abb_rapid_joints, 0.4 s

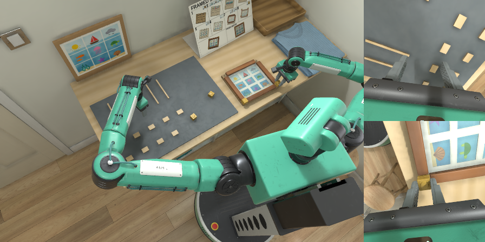R joints 82 60 -84 118 86 -90 -45, 503 -286 58, 0 0 -100, 98 22 0, 25. L joints -35 111 30 105 105 -79 -38, 511 482 129, 0 -1 -100, -89 -45 1, 70. Torso joints 552. Base. Camera -68 481 1188, 39 -15 -91, -29 -96 3
T_ROB_R: MoveAbsJ [82.2,60.4,-84.4,117.9,85.9,-90.4,-45.3], vmax, fine, tool0;
T_ROB_R: g_MoveTo 25.1;
T_ROB_L: MoveAbsJ [-35.1,110.6,29.8,105.4,105.0,-78.9,-38.0], vmax, fine, tool0;
T_ROB_L: g_MoveTo 69.5;
Set_torso [552.0];
Set_base [0.0,0.0,0.0];

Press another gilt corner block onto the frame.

T_ROB_R: MoveAbsJ [81.2,60.1,-84.9,117.7,84.9,-89.6,-45.1], vmax, fine, tool0;
T_ROB_R: g_MoveTo 16.9;
T_ROB_L: MoveAbsJ [-35.2,110.7,29.8,105.3,105.0,-78.8,-38.0], vmax, fine, tool0;
Set_base [0.0,0.1,0.0];
